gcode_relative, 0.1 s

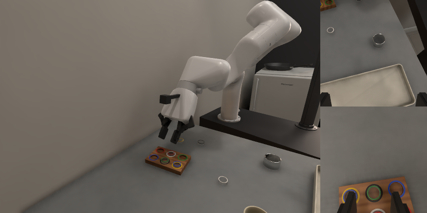R 628 -236 104, 65 11 -75, 16 -99 0, 40. L 466 199 220, -11 -66 -74, -99 12 4, 89. Camera 960 125 385, -60 -72 -35, -76 65 -5

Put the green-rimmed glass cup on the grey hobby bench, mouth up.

T1 G91 G1 X3.8 Y0.8 Z-7.0
